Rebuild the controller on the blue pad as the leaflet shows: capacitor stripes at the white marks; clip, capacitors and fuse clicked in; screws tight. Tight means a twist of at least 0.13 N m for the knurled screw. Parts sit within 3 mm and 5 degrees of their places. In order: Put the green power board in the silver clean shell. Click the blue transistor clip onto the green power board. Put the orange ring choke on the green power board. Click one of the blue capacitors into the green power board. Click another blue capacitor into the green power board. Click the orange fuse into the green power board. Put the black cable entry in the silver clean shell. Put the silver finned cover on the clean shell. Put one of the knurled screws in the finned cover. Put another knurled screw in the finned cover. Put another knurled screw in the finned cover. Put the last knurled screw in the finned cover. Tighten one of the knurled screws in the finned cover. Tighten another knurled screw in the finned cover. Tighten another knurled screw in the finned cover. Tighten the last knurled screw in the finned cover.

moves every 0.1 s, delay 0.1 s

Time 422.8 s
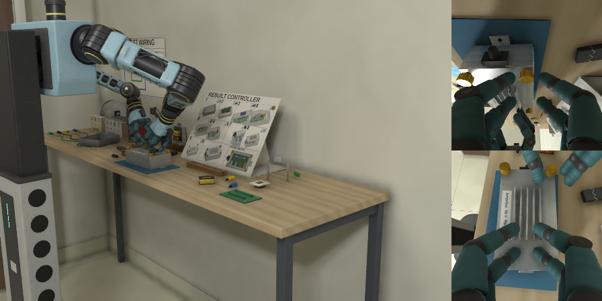C512 R431592718460582541571500570016t519484631i519516631m481516631r481484631e470525624 L419592745531587462577500564027t519522631i519478631m481478631r481521631e334513782

Rr500487503
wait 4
L500500501
hold
hold
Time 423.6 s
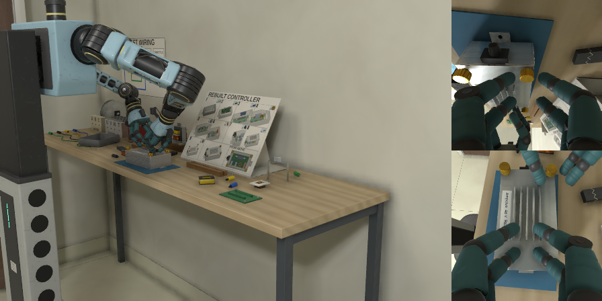C512 R431592718460582541571500570016t519484631i519516631m481516631r481484631e469525624 L419592745535587464571500570027t519522631i519478631m481478631r481521631e333513782

Rr500488503
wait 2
Lt500495500i500505500m500505500r500495500
hold
Lt500495500m500505500r500495500
Lt500495500i500505500m500505500r500495500
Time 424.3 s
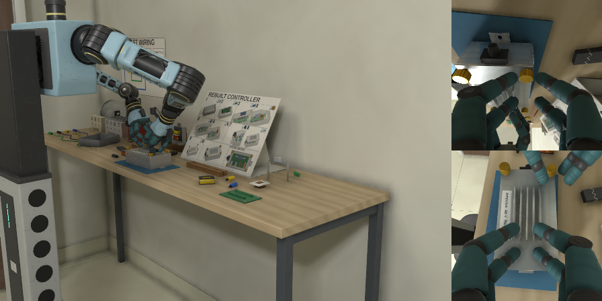C512 R431592718460582541571500570016t519484631i519516631m481516631r481484631e469525624 L419592745535587464572500570019t519517631i519482631m481482631r481518631e333513782

Rm500507501 Lt500495500i500505500m500505500r500495500
Lt500494500m500505500r500495500
Lt500500499i500499500m500505500r500495500
Lm500505500r500495500
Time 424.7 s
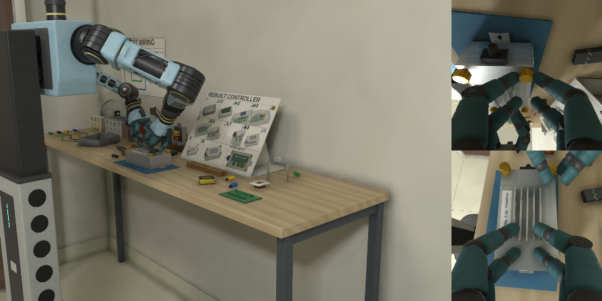C512 R431592718460582541571500570016t519484631i519516631m481517631r481484631e469525624 L419592745535587464572500570014t519514632i519484632m481487631r481512631e333513782

Rm500506502 Lm500505500r500495500
Lm500505500r500495500
Lm500505500r500495500
Rm500505502 Lt500494498i500510497m500508496r500491496
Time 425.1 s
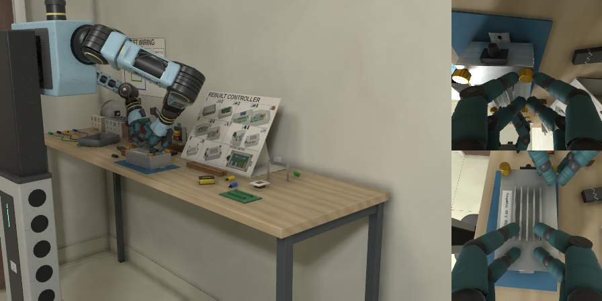C512 R431592718460582541571500570016t519484631i519516631m481517631r481484631e469526624 L419592745535587464572500570017t519515631i519483631m481492631r481507631e333513782

Lt500483492i500528486m500524484r500475484
Rr500488504 Lt500473485i500540473m500536470r500463469
Lt500471482i500542469m500538466r500461465
L499500500500501500500t500472483m500538467
L499500499500508500500r500462466
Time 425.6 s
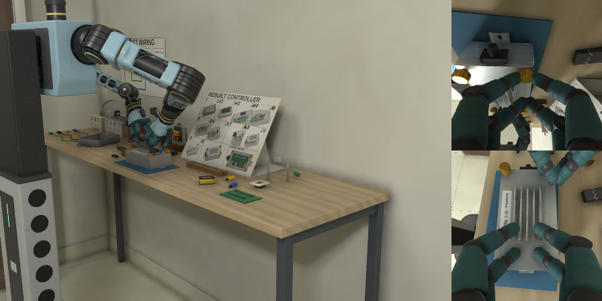C512 R431592718460582541571500570016t519484631i519516631m481517631r481484631e469526624 L419592745535587464572500570011t519513629i519486630m481495630r481504630e333513782

Rm500504503 L498500499500518500500
L498500498500525500500
L498500498500527500500
Rm500505502 L498500499500521500500
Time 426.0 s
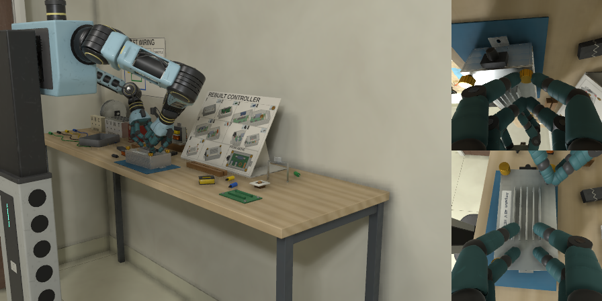C512 R431592718460582541571500570016t519484631i519516631m481516632r481483632e470525624 L419592744527587458584500555010t519512629i519486630m481495630r481504630e335514782

L498500499500513500500
hold
hold
Rm500506501
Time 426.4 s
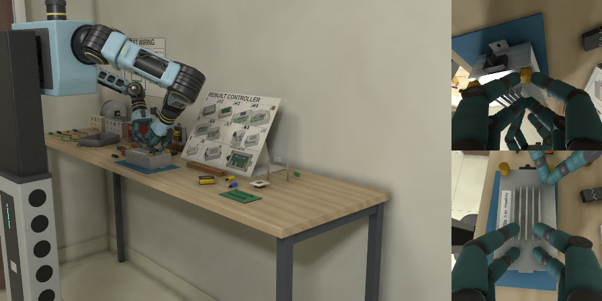C512 R431592718460582541571500570016t519484631i519516631m481516632r481483632e470525624 L419592744521586454591500542010t520512629i519486631m481495630r481504630e338515781

Rr500490503
L499500500500502500500t498474485i500542468
L498500500500508500500
L498500499500514500500
L498500499500513500500
L499500498
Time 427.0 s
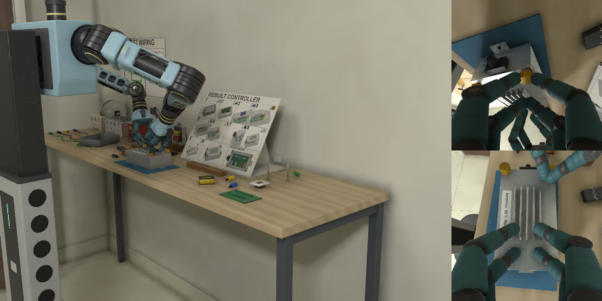C512 R431592718460582541571500570016t519484631i519516631m481517631r481484631e470525624 L418592744517587453594500535010t519512629i519486630m481495630r481504630e339515781

hold
Rm500505501r500490503
hold
Rm500504501
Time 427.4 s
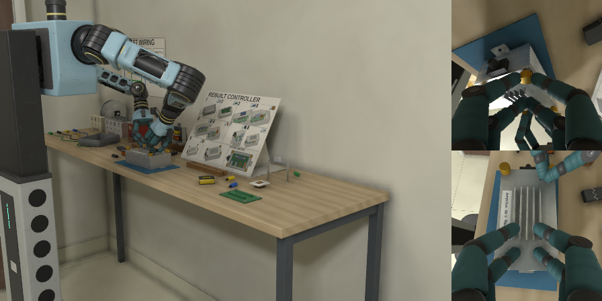C512 R431592718460582541571500570016t519484631i519516631m481517631r481484631e470525624 L418592744514587452596500529010t519512629i519486630m481495630r481504630e340515780

Lt500486494i501524488m500522487r500478486
Lt501500500i500499500m500499500r500499500
Lt500502500i500498500m500498500r500502500
L500500498t499504500i500496500m500496500r500504500
Lt499508500i500493500m500488500r500513500
Rm500503502 Lt499510501i500493500m500488500r500514500
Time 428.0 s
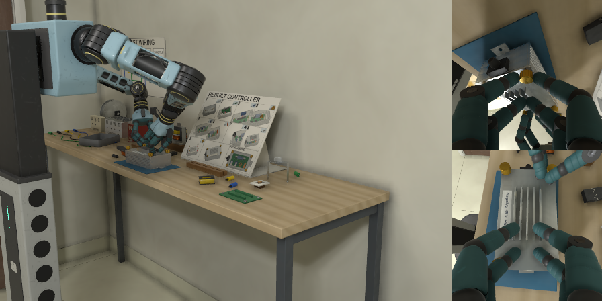C512 R431592718460582541571500570016t519484631i519516631m481517631r481484631e469525624 L418592744514587452596500528016t519516629i519483631m481492630r481507631e340515780

Rr500489503 Lt500507501i500497500m500489500
Lt500500501m500494500
Lm500497501r500503500
Rm500503501
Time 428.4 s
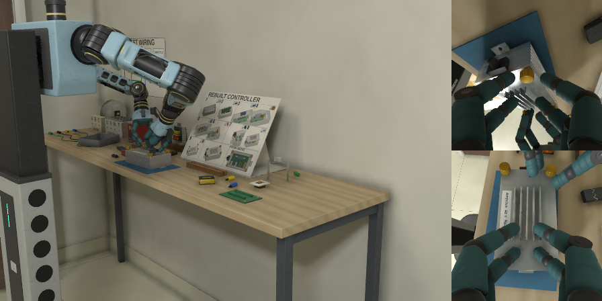C512 R431592718460582541571500570016t519484631i519516631m481516631r481484631e469525624 L418592744514586452596500528030t519524630i519478631m481480630r481520631e340515780

hold
hold
Rr500490502 L500497500
L500493500
L499487499500497503500
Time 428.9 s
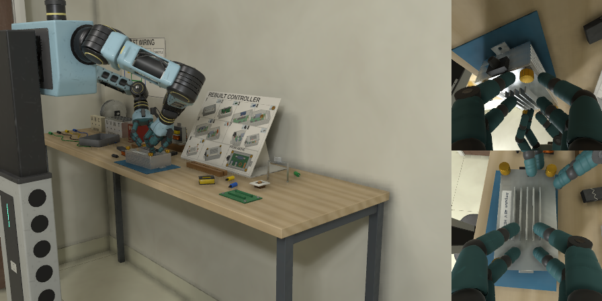C512 R431592718460582541571500570016t519484631i519516631m481516631r481483631e469525624 L418592744514586452596500528027t519521631i519478631m481479631r481521631e340515780

Rr500491503 L497482498500492507500
L493483495500483516500
L490488492500473524500
Rr500492503 L487493489501465531500e514484500
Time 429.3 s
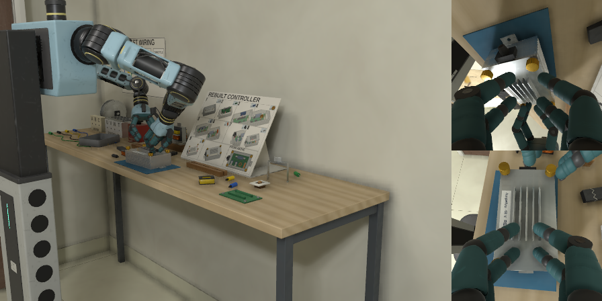C512 R431592718460582541571499570016t519484631i519516631m481516631r481483631e469525624 L417587743512588453593507536027t519521631i519478631m481479631r481521631e340512781

L486497489503459535500
Rm500503502 L485499488505456537500
L485501488507455538500
Rr500492504 L484501488509454537500
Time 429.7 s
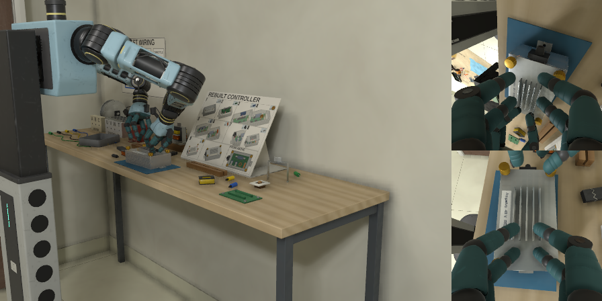C512 R431592718460582541571499570016t519484631i519516631m481516631r481483631e469525624 L411585739496591458553537576027t519521631i519478631m481479631r481521631e345507781

L484501488511454536500
L484501487513454536500
Rr500492503 L485501488515455535500
L485501488517456533500
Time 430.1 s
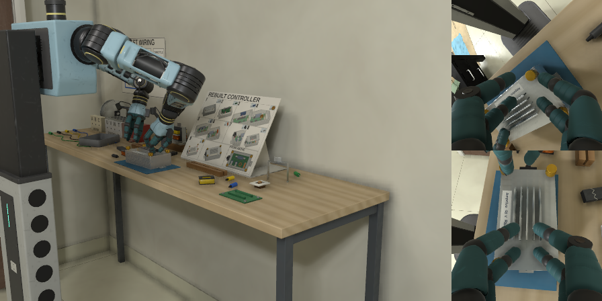C512 R431592718460582541571500570016t519484631i519516631m481517632r481484631e469525624 L406586736481591463499538593027t519521631i519478631m481479631r481521631e351504779

L486501489518459531500
L488501491516467525500
L491501494512476518500
Rm500502501 L495500497507487510500e510495495
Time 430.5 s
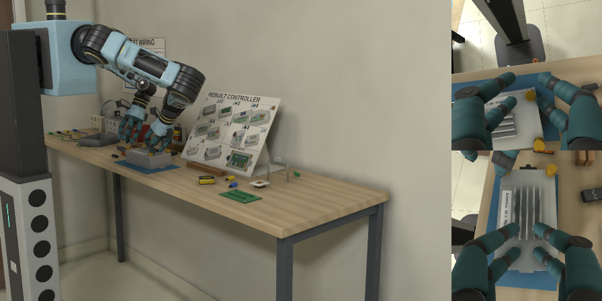C512 R431592718460582541571500570016t519484631i519516631m481516632r481484631e469525624 L401586732464588468443507582027t519521631i519478631m481479631r481521631e358502776

hold
hold
hold
hold
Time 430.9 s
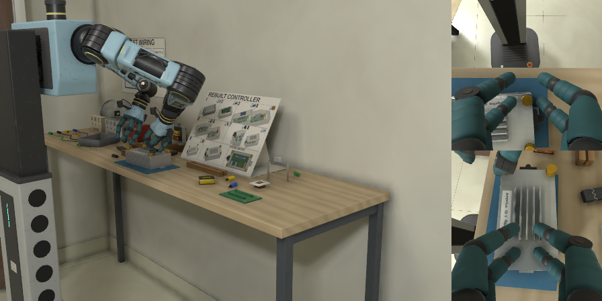C512 R431592718460582541571500570016t519484631i519516631m481516632r481484631e469525624 L400586732461587469437500578027t519521631i519478631m481479631r481521631e360501775

Rm500502500r500492502 L499503500
L499506500
L499510500
L500512500
L500511500
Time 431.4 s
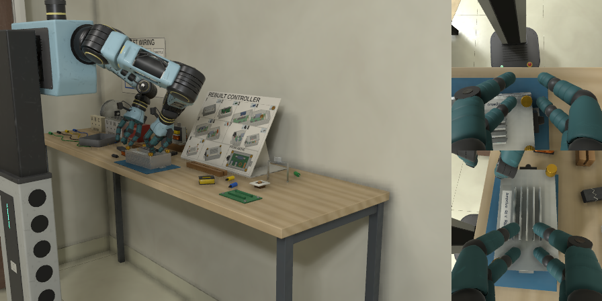C512 R431592718460582541571500570016t519484631i519516631m481517631r481484631e469525624 L400588732461587469437500578027t519521631i519478631m481479631r481521631e361502775

Rm500501501 L500509500
hold
hold
hold
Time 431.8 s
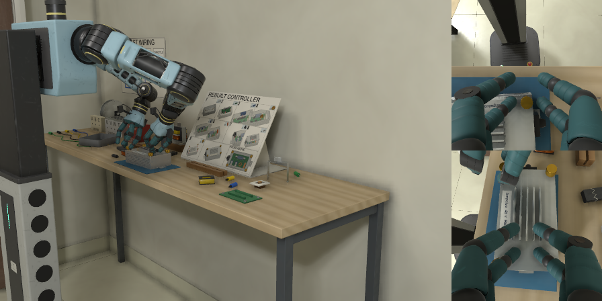C512 R431592718460582541571500570016t519484631i519516631m481517631r481484631e469525624 L400591732461587469437500578027t519521631i519478631m481479631r481521631e361503774

L499501500
hold
Rr500493503
L500500500
Rm500501501 Lm500507499r500492500
Lm500517494r500483494
Rm500500501 Lm500517494r500483494
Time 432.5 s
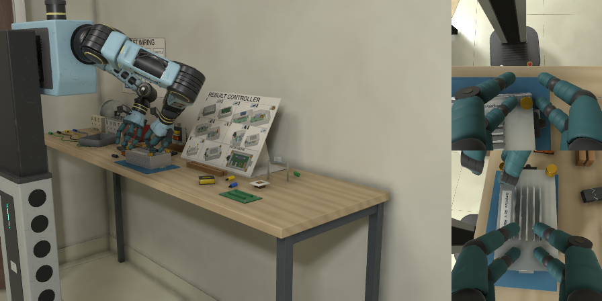C512 R431592718460582541571500570016t519484631i519516631m481517631r481484631e469525624 L400591732461587469437500578027t519521631i519478631m481482631r481518631e361504774

Lm500517493r500483493
Lm500517492r500483492
Rr500493503
Rm500500501
Lm500516493
L500500500500499500500
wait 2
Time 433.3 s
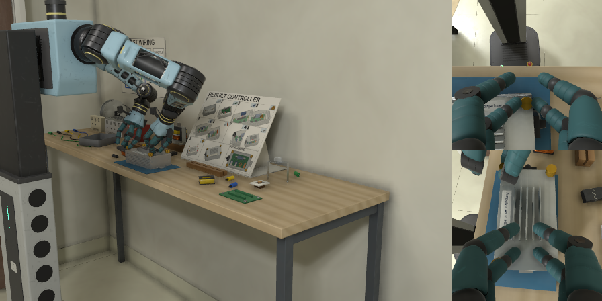C512 R431592718460582541571500570016t519484631i519516631m481516631r481483631e469525624 L400591732461587468437500577027t519521631i519478631m481486630r481514630e361504774

Rr500494503
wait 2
L500499501500512500500
L499499502500526500500
L499500503500545500500
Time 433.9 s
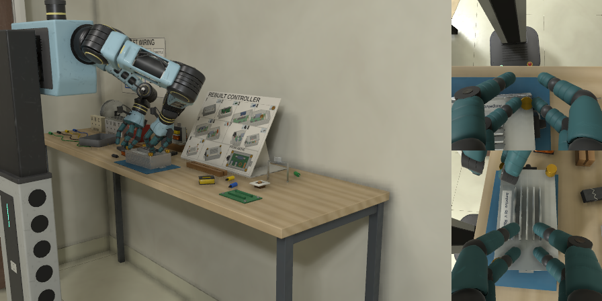C512 R431592718460582541571500570016t519484631i519516631m481516631r481484631e469525624 L400591732461587469438500579027t519521631i519478631m481486630r481514630e362504774

L499500504500559500500
L499500505500569500500
L500499505501573500500
L502499505501575500500
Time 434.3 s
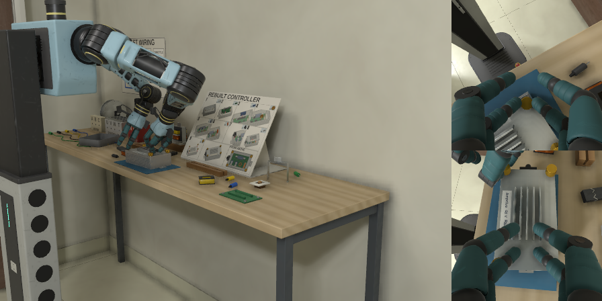C512 R431592718460582541571500570016t519484631i519516631m481516631r481484631e469525624 L399591734450587496493500600026t519521631i519478631m481486630r481514630e370503768

Rr500494502 L503499505501575500500
Rm500499500 L504499504500576501500
L505500503500576501500e511477488
L505500502500576500500e508473490
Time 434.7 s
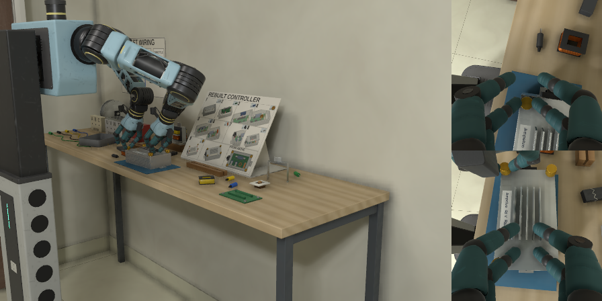C512 R431592718460582541571500570016t519484631i519516631m481516631r481484631e469525624 L400591736462587531563500578026t519521631i519478631m481486630r481514630e377498761

L505499501500575500500
L505499500500575500500
L505499498500575500500
Rm500499500 L504500497500575500500e492471501
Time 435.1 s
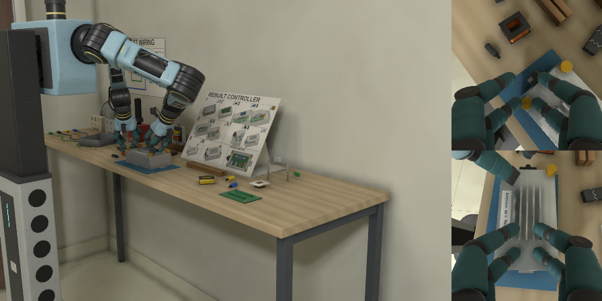C512 R431592718460582541571500570016t519484631i519516631m481516631r481484631e469525624 L403591738499587550600500502026t519521631i519479631m481486630r481514629e379489759

L503500496500574501500e477479520
L502499495500574501500e451501544
L501499495499574500500e426515560
L500500495499574499500e417520556
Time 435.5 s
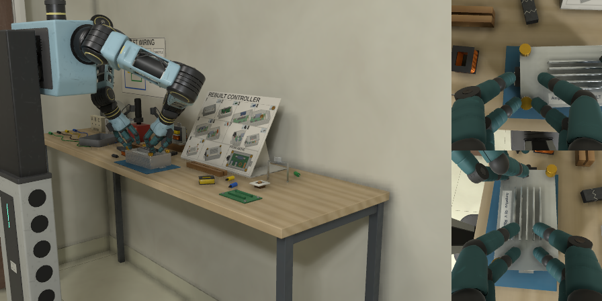C512 R431592718460582541571500570016t519484631i519516631m481516631r481484631e469525624 L406592736540587529558501418026t519521631i519479631m481485630r481514629e372483765

Rm500499500 L499499495499573499500e425514540
Rr500495502 L498499496500563499500e445507524
L498499497499551499500e466503512
L498499498499542499500e481499506
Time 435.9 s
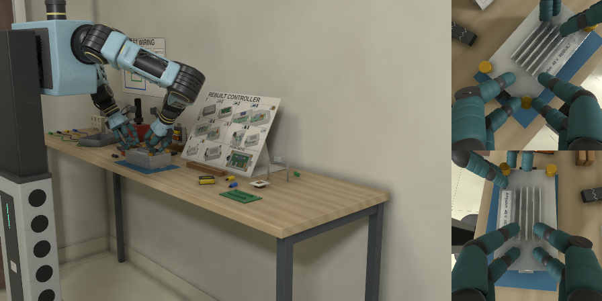C512 R431592718460582541571500570016t519484631i519516631m481516631r481483631e469525624 L406592733547588490479501402026t519521631i519479631m481485630r481514629e349487780

L498499498498537499500e492496502
L498499499498534499500e500496499
L499499500499531499500e502498499
Rr500496502 L499500500499530499500e494510503
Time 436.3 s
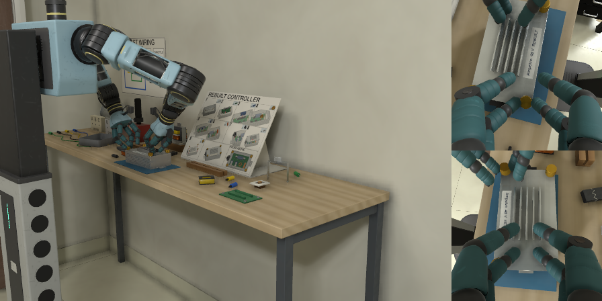C512 R431592718460582541571500570016t519484631i519516631m481516631r481483631e469525624 L405592732538587469436500423026t519521631i519479631m481485630r481513629e344487781

L499500499499529500500e485527506
L498499498499530501500e479537508
L498499499498532501500e480543505
L498499499498532500500e486539502
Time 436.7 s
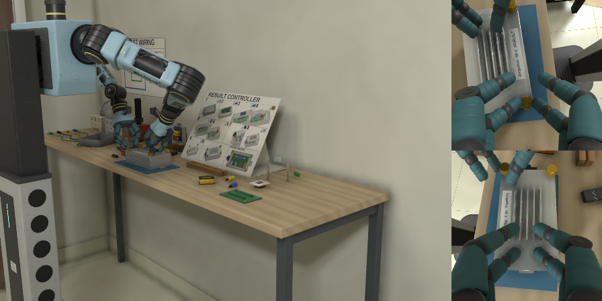C512 R431592718460582541571500570016t519484631i519516631m481516631r481484631e469525624 L404592731525587458414501449026t519521631i519479631m481486630r481514629e341493782

L498499499499524500500
hold
hold
hold
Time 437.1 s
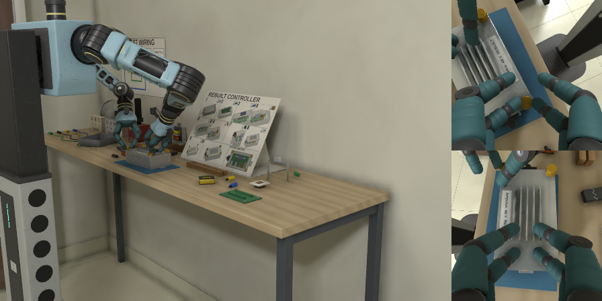C512 R431592718460582541571500570016t519484631i519516631m481516631r481484631e469525624 L403591731512587452403500475026t519521631i519479631m481486630r481514629e338502783

hold
hold
Rr500496503 Lm500490499r500510499
Lm500492498r500508498
hold
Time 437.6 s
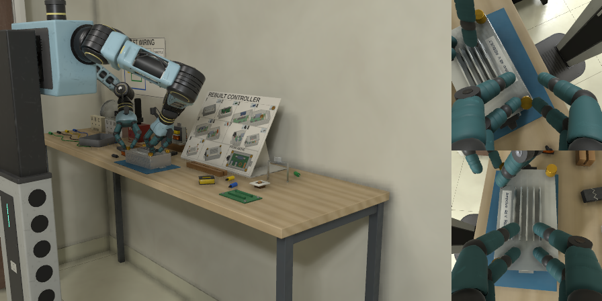C512 R431592718460582541571500570016t519484631i519516631m481516631r481484631e469525624 L403591731511587452403500477026t519521631i519479631m481483629r481516629e338503783

Lm500493500r500507500
Lm500497502r500503502
Lm500499503r500501503
Rm500498500r500495502 Lm500501502
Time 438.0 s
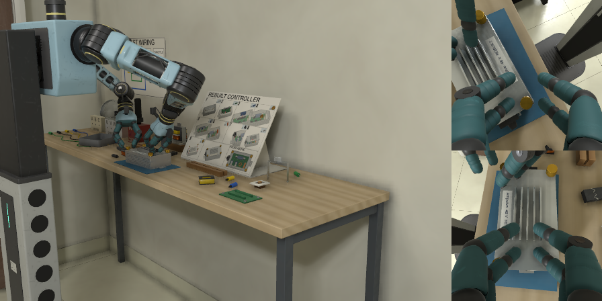C512 R431592718460582541571500570016t519484631i519516631m481517631r481484631e469525624 L403591730511587452403500477026t519521631i519479631m481476629r481524629e338502783

hold
hold
hold
Rr500495502 L501500501500488500500
L501499501500475500500
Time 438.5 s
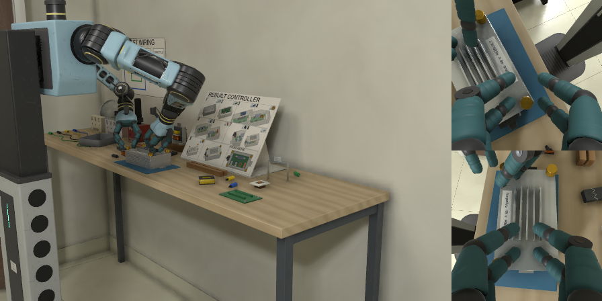C512 R431592718460582541571500570016t519484631i519516631m481516631r481484631e469525624 L403591731512587452403500477026t519521631i519479631m481477631r481523631e338502783

L502499502500459500500e480495503
L502498501500447500500e467512502
L502498501499439500500e458532498
L503498502500433499500
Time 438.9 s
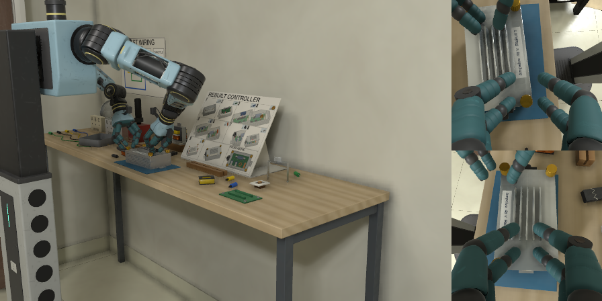C512 R431592718460582541571500570016t519484631i519516631m481516631r481484631e469525624 L404591731531588463424499435026t519521631i519479631m481477631r481523631e332502784

L504498505501429498500
L504497507501425497500
L503497508501423497500e511545485
L502497508501423497500e528545481
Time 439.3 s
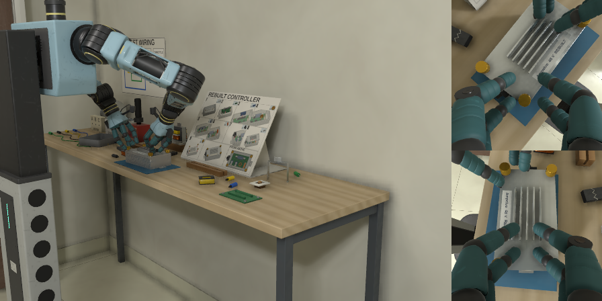C512 R431592718460582541571500570016t519484631i519516631m481516631r481484631e469525624 L405591733547588491482500402026t519521631i519479631m481477631r481523631e323517781

L500498506502423498500e541546476
Rr500496502 L498499505502423499500e554535476
L495499503502423500500e566517477
Rm500499500 L495499502502424500500e572498480
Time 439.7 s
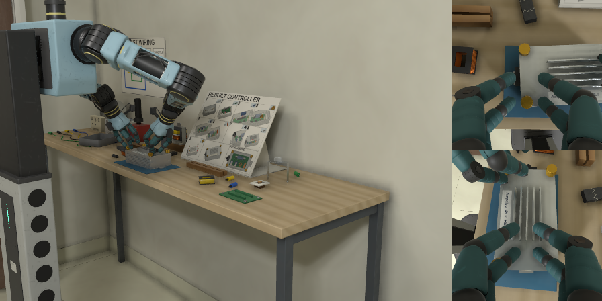C512 R431592718460582541571500570016t519484631i519516631m481516631r481484631e469525624 L405591737534588534572499431026t519521631i519479631m481477631r481523631e334530775

L494499501502424501500e570486481
L494498500502425501500e562478483
L494498499502425502500e552472486
L494497498501424502500e543467489
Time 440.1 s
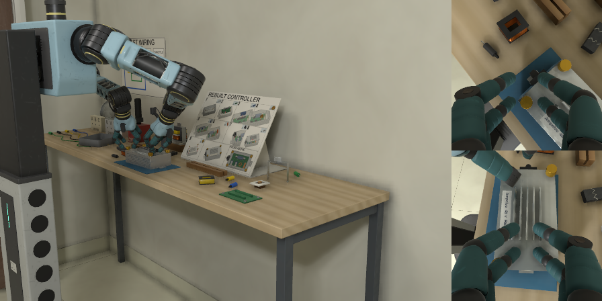C512 R431592718460582541571500570016t519484631i519516631m481516631r481484631e469525624 L402591737496587549599499510026t519521631i519479631m481477631r481523631e355528769

L494497497501424502500e532467493
L496497496500424501500e515480498
L497498495500424501500e500496502
L498498494499424501500
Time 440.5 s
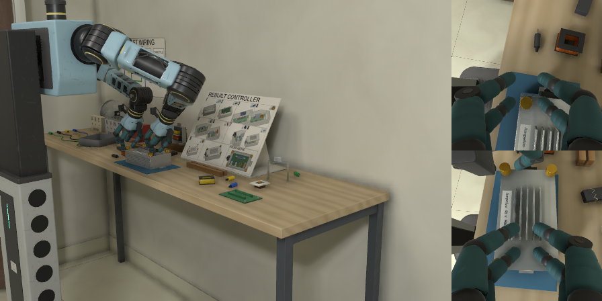C512 R431592718460582541571500570016t519484631i519516631m481516631r481484631e469525624 L400591736460587529557499582026t519521631i519479631m481477631r481523631e367518766

L499500494499424501500
L499501494499425501500
L500502495499433501500
L501501497499444500500
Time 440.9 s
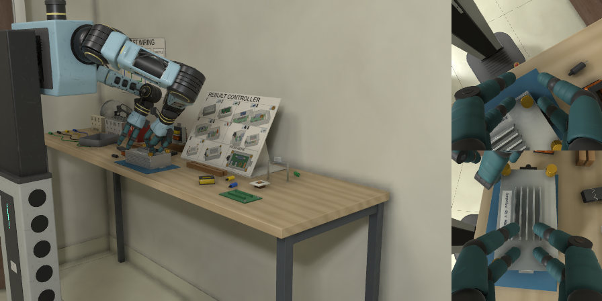C512 R431592718460582541571500570016t519484631i519516631m481516631r481484631e469525624 L399591733452587488474499597026t519521631i519479631m481477631r481523631e361521769

L501501498499462500500
L500500499499479500500
hold
hold
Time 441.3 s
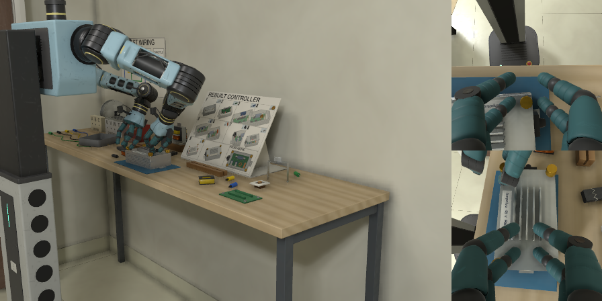C512 R431592718460582541571500570016t519484631i519516631m481516631r481484631e469525624 L400591732461587469437499578026t519521631i519479631m481477631r481523631e352524773

hold
Lm500502500r500498500
Lm500512499r500488499
Lm500517494r500483494
Lm500517494r500483494
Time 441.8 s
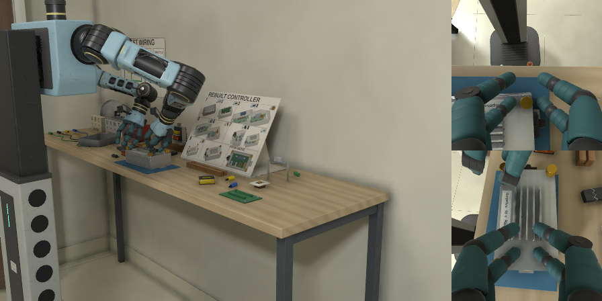C512 R431592718460582541571500570016t519484631i519516631m481516631r481484631e469525624 L400591732461587468436500577026t519521631i519479631m481480631r481520631e351524773

Lm500517493r500483493
L500500500m500517493r500483493
hold
hold
Lr500484492
hold
Rr500497502
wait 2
L500500501500512500500
L499500502500525500500
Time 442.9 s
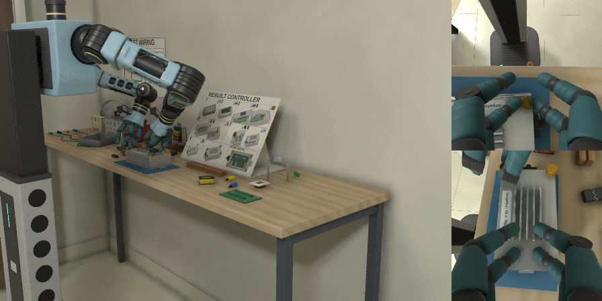C512 R431592718460582541571500570016t519484631i519516631m481516631r481484631e469525624 L400591732461587468436500577026t519521631i519479631m481486629r481514629e351524773

Rm500499500 L499500503500544500500
L499500504500559500500
L500500505500569500500
L501500506500574500500
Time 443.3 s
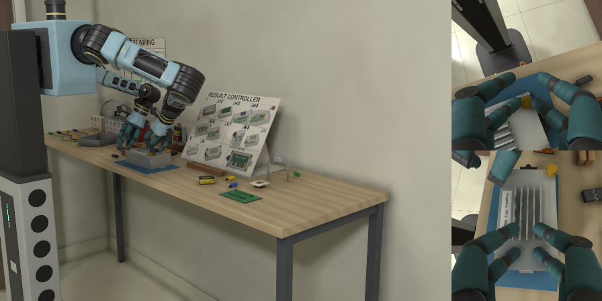C512 R431592718460582541571500570016t519484631i519516631m481516631r481484631e469525624 L399591733452587486473500596026t519521631i519479631m481486629r481514629e359522770

Rm500499501r500496502 L502500505501575500500
L503500505501575500500
L505499504501575500500
L505500503501576501500
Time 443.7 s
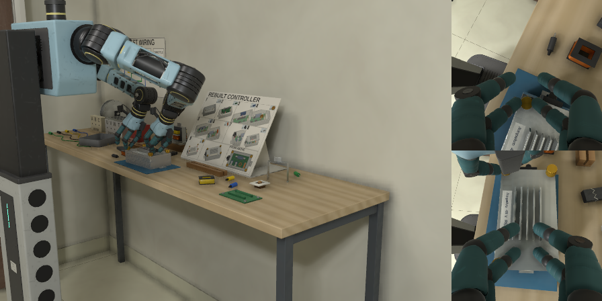C512 R431592718460582541571500570016t519484631i519516631m481516631r481484631e469525624 L400591736458587527554500584026t519521631i519479631m481486629r481514629e367518766

L506500502501576501500
L506500501500576501500e501468508
L506500499500575500500
L506500498500575500500
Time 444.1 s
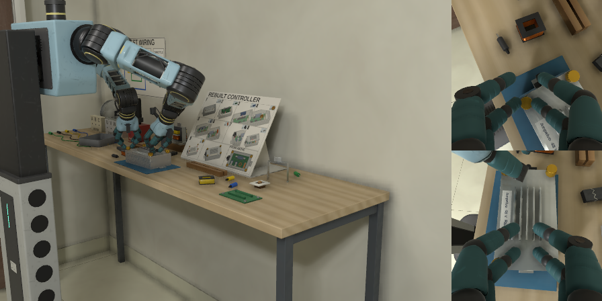C512 R431592718460582541571499570016t519484631i519516631m481516631r481484631e469525624 L402591737488586549597500524026t519521631i519479631m481486630r481514629e369510767

L505500497500574500500
L504500496500574501500
L502500495499574501500e456476527
L501500494499575501500e441488530
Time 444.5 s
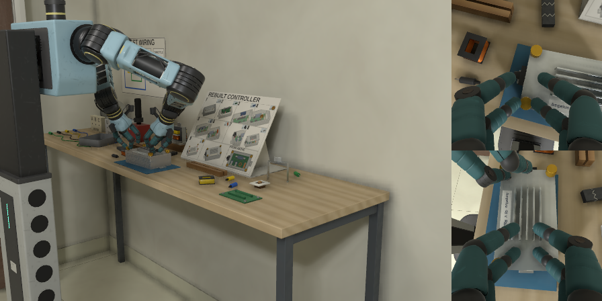C512 R431592718460582541571499570016t519484631i519516631m481516631r481484631e469525624 L405592737534586538574500433026t519521631i519479631m481485630r481513629e365498772

L500500494499575500500e428500530
Rm500501500r500497502 L499500495499573499500e437499521
Rm500501500 L498499496499563499500e459493511
L498499496499551498500e483483504
